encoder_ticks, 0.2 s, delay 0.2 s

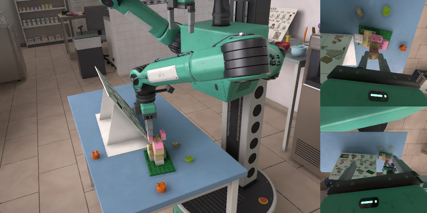R joints 129 17 -67 115 -42 100 -69, 259 -5 467, 0 0 -100, 0 100 0, 110. L joints 110 30 -112 115 101 -72 59, 488 89 145, -1 0 -100, 37 93 0, 31. Torso joints 510. Base. Camera 899 838 645, -47 -77 -43, -83 55 -6
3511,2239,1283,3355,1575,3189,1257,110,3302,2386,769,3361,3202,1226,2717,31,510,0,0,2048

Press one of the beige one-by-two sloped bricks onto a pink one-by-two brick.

3510,2239,1282,3355,1575,3189,1257,110,3295,2385,766,3359,3195,1230,2718,0,509,0,0,2048
